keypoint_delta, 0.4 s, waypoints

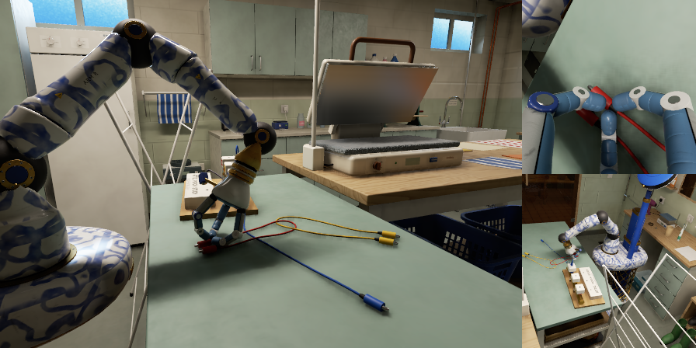R -116 289 605, -45 85 -28, 73 53 44, 10, tips 0 -12 133, 11 6 133, -12 7 133. Base. Camera 298, 0 23 97, 100 1 0

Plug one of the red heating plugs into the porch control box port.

R500500500503503502497499498t500500499i496497499m503498498
